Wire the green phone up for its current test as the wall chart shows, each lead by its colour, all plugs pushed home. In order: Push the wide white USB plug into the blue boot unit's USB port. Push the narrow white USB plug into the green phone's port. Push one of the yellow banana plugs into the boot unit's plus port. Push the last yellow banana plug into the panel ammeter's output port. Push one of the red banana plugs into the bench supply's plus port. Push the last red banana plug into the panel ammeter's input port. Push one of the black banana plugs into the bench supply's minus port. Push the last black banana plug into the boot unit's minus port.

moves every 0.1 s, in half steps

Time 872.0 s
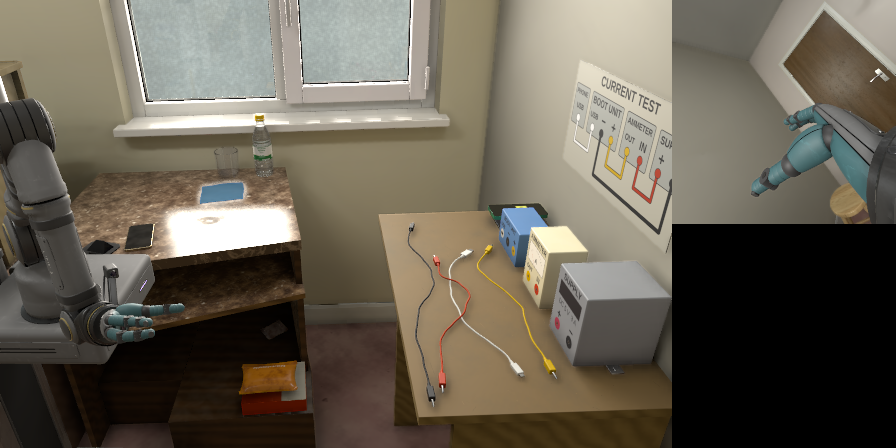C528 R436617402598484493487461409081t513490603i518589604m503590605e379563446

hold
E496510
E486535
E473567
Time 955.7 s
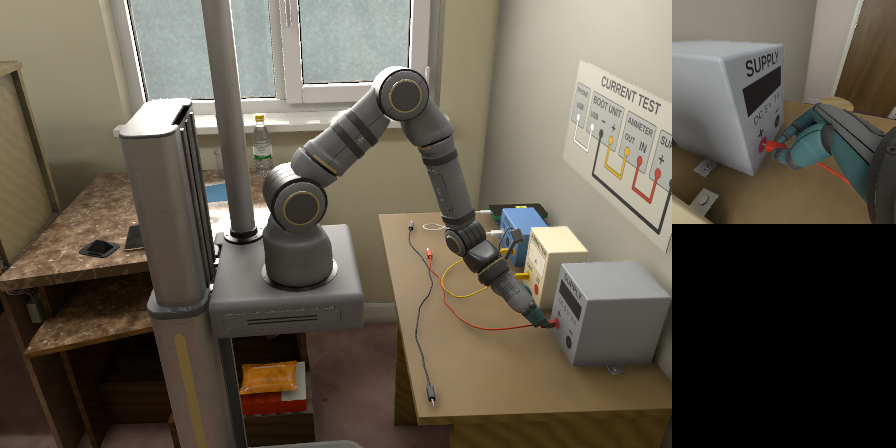C528 R595665454569573498499498400000t510531603i513549604m505537554e527564487

R526502502500498498500t507519492m500501499
R528502502
Rt507519492i504481491
hold
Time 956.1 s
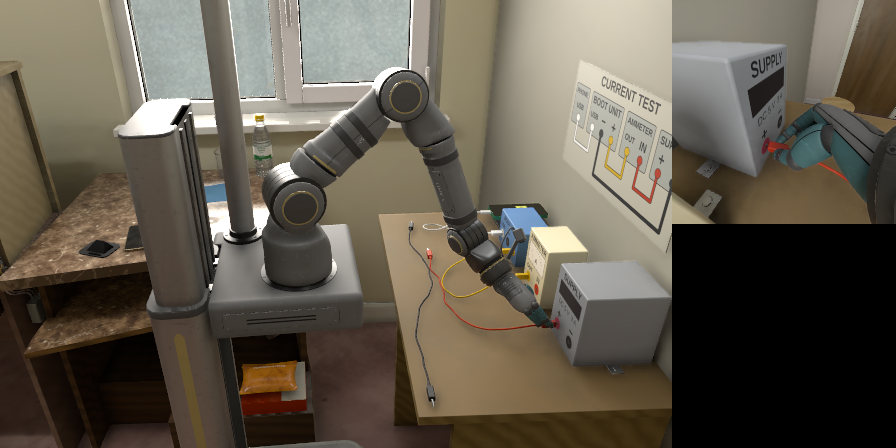C528 R596665454569572498500498400000t507532603i513549604m505538553e527564487

hold
hold
R514504499
R508502499
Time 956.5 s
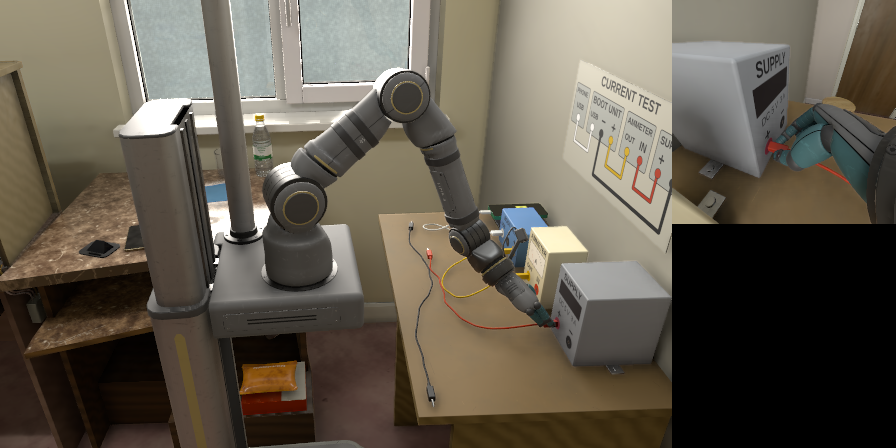C528 R597665455569572499500498400000t507531603i513548604m505538553e528564487

hold
hold
hold
R508502501t504511497i502491497
R506502500t499500500i500499500
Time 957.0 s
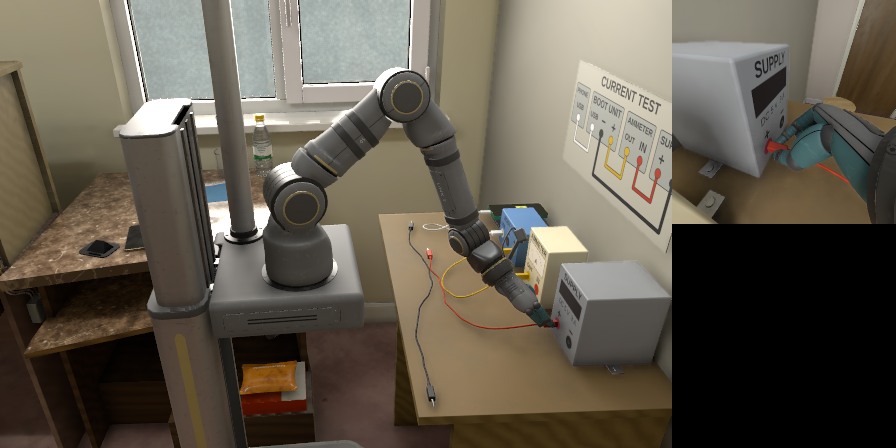C528 R597665455569572499500498400000t507531603i513548604m505538553e528564487

R504502500t500499500i500501500
Rt501499500i500502500
R500502500t501498500i500502500
R496498500t501498500i500502500
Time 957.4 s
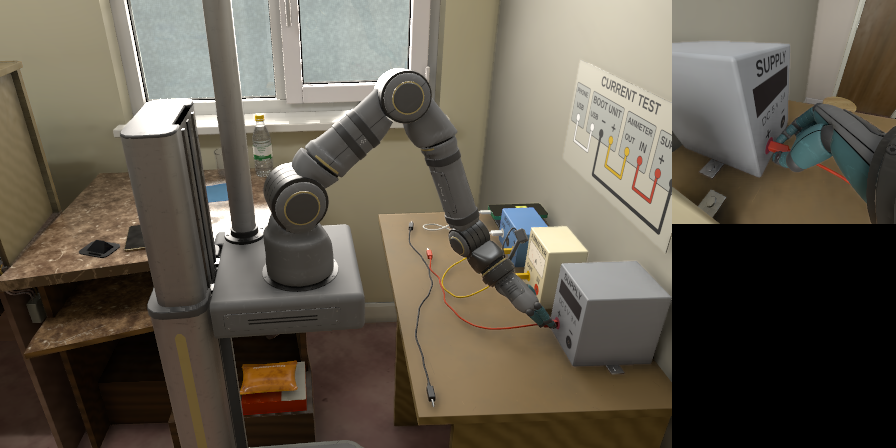C528 R597666455569572499500498400003t507528603i513551604m505538553e528564487

R486482505t502489500i499510500m500499504
R477464510500498500500t504485501i500516501m500499503
R473454520500484500500t504487501i499513501m500498506
R472456526500470500500t503492501m500499506
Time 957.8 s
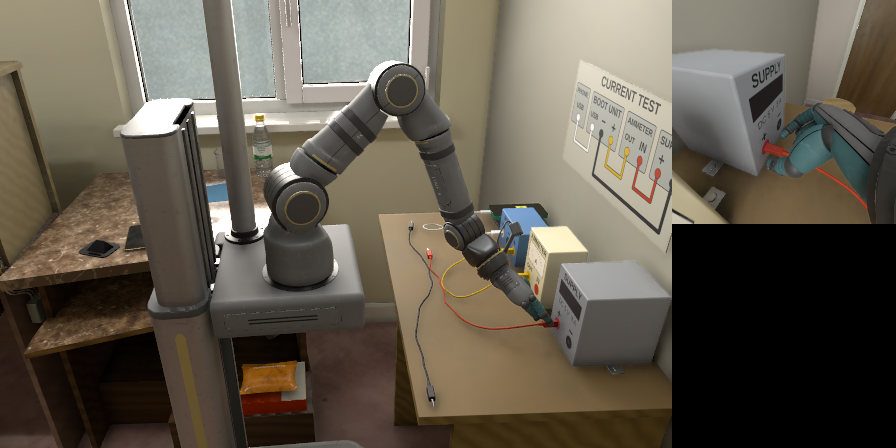C528 R594661456570572500502498400022t510516604i513565605m505537556e524560487

R472466534500458502500i500502500m500500505
R473472538500454500500t501498500m500501503
R475478540500452500500m500501502
R477480542500450500500t501500500
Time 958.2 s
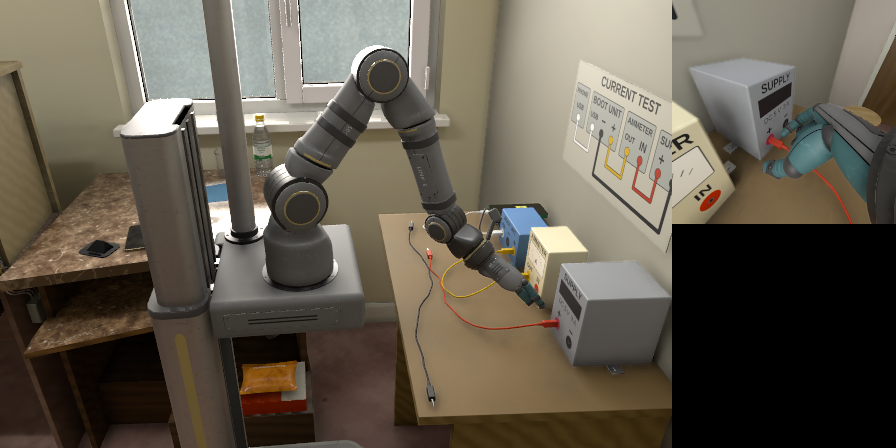C528 R589656463567572517527498404027t512512605i513567605m505537562e517554484

R477484544500450500500
R477486544500450500500
R477490544502450500500
R477492546502450500500
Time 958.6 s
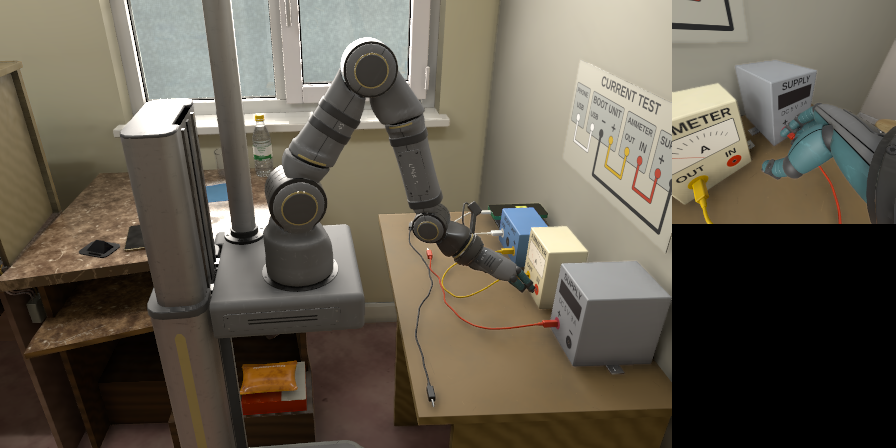C528 R586654470561572533550498413027t512512605i513567605m505537562e512550479

R477494546502450502500
R479494547500450500500
R479496547500450500500
R479498547500450500500
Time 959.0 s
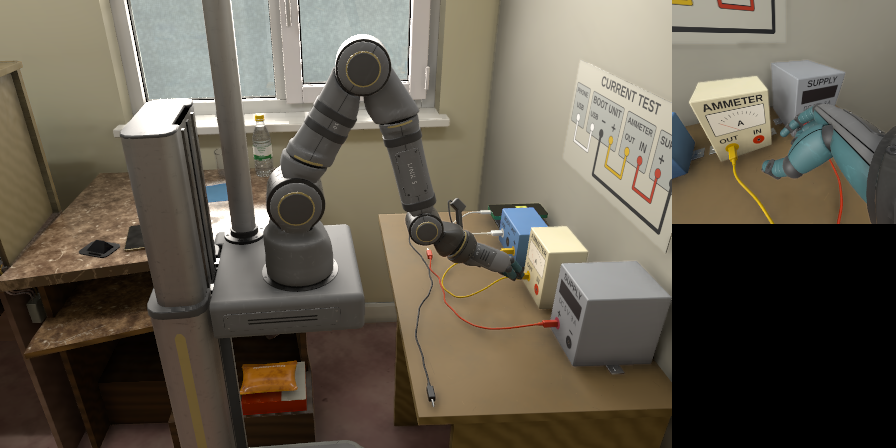C528 R581652480547572551575498433027t512512605i513567605m505537562e510548476

R477500548500450500500
R477500548500450500500
R477502548500450500500
R479502547500450500500
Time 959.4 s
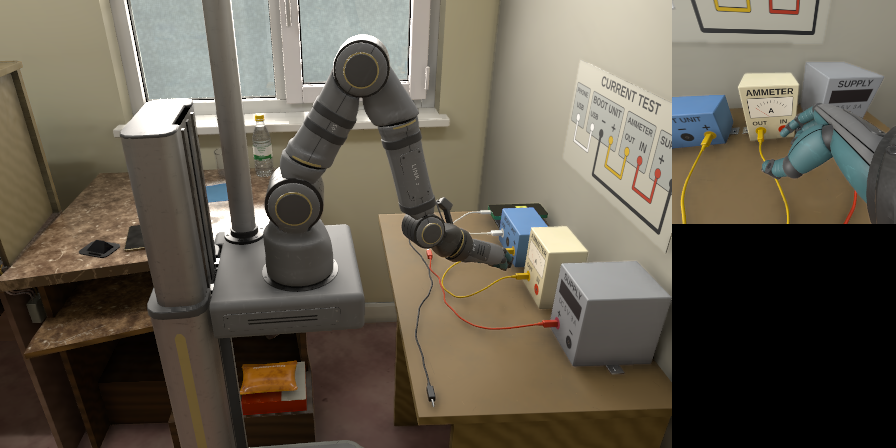C528 R576653488531572562590498457027t512512605i513567605m505537562e510548473

R479504549500450502500
R477504548502450502500
R477506548502452500500e516508501
R477506546502452500500
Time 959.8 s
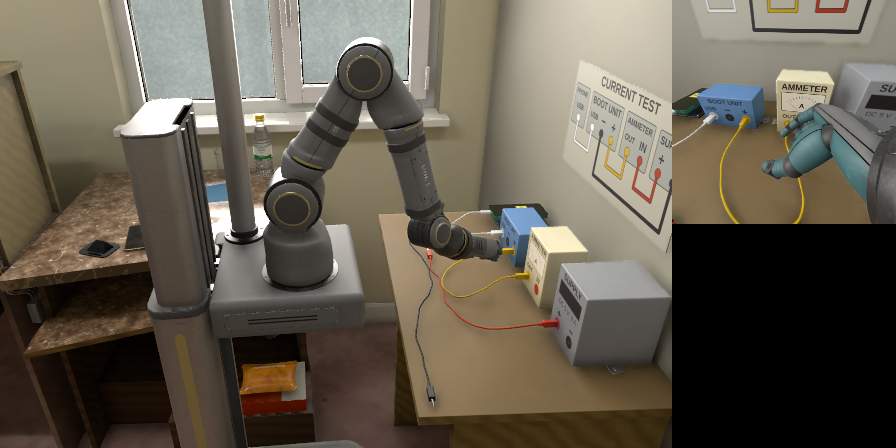C528 R572653497512572568599498484027t512512605i513567605m505537562e511549472

R477508548500450500500
R474508550500452500500
R464514562500460500500
R453522575500472500500
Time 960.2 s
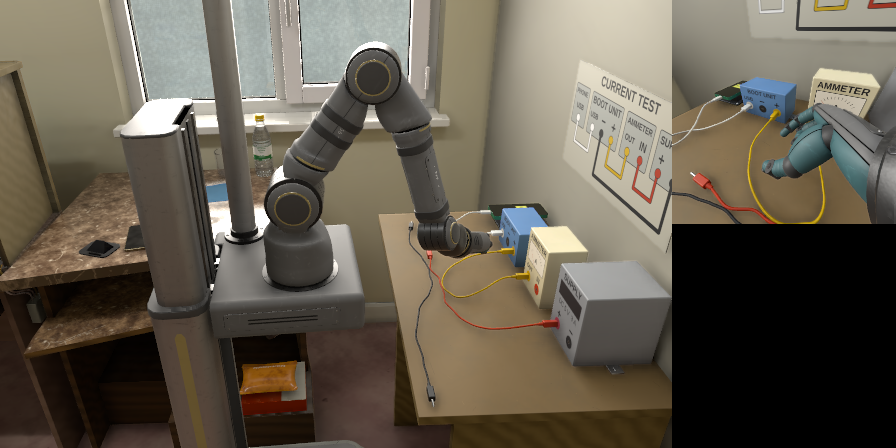C528 R567655505494572569599498511027t512512605i513567605m505537562e515551473

R440532590500484500500
R431542593
R436548580
R448550556
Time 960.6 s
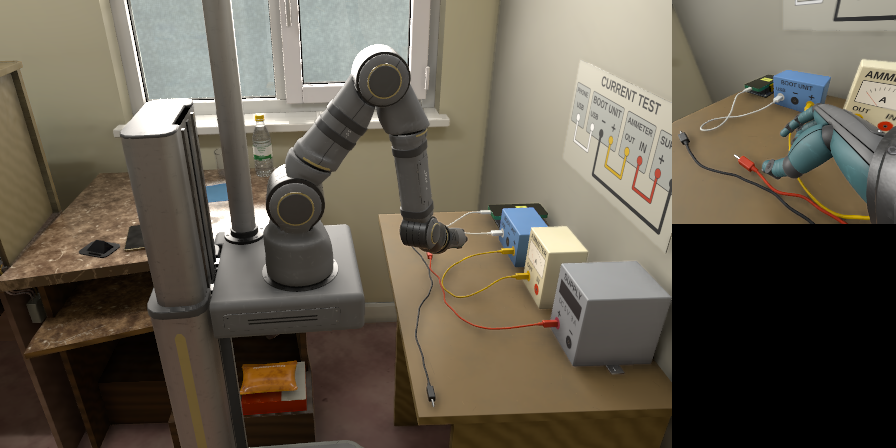C528 R556661520489572568598498518027t512512605i513567605m505537562e518554478

R468538530
hold
hold
hold
